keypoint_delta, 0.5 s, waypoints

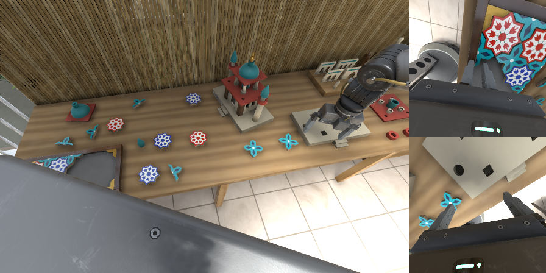R 431 557 373, 0 100 0, 97 0 -25, 110. L -523 599 153, 1 100 -1, -19 1 98, 19. Base. Head 17 57. Camera 644, 0 84 54, 100 0 0

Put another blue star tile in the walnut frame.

R500500500 L584432581498500550501499448 B500500500 E500500
